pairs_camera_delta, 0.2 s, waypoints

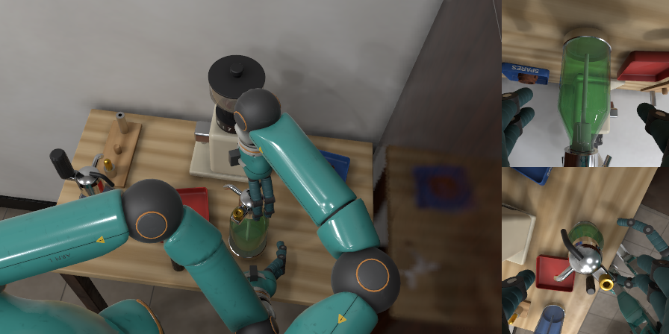R 3 37 994, -3 53 85, 30 82 -50, 109, tips 0 -64 146, 12 63 147, -12 63 147. L -1 180 1083, -5 -44 89, -100 2 -5, 112, tips 0 65 145, 12 -64 147, -12 -64 147. Base. Camera 1142, 4 -53 -85

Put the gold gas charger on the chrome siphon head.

R: position x=+2 y=-10 z=-17 rotation rx=-0.1 ry=+0.0 rz=+0.0 grip=+1 thumb thumb_x=+0 thumb_y=+0 thumb_z=+0 index index_x=+0 index_y=+0 index_z=+0 middle middle_x=+0 middle_y=+1 middle_z=+0 | L: position x=+0 y=+1 z=-3 rotation rx=+0.0 ry=-0.1 rz=+0.0 grip=+1 thumb thumb_x=+0 thumb_y=+0 thumb_z=+0 index index_x=+0 index_y=-1 index_z=+0 middle middle_x=+0 middle_y=-1 middle_z=+0 | base forward=+0 left=+0 turn_left=+0.0
